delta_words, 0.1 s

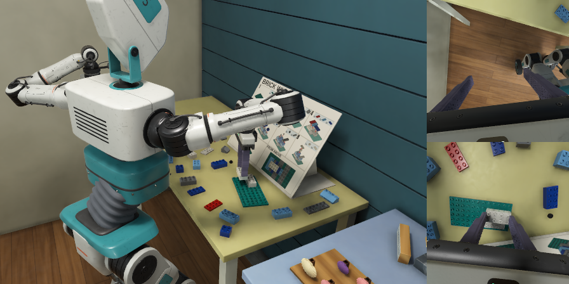R 124 717 1182, 0 100 0, -14 0 99, 56. L -496 596 1437, 0 100 0, 76 0 -65, 128. Base. Camera 1569, 1 45 89, 100 -1 0

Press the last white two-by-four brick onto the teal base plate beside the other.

R right 2 down 2 near 4 ccw 1 close 10 L right 0 tipaway 0 B500500500
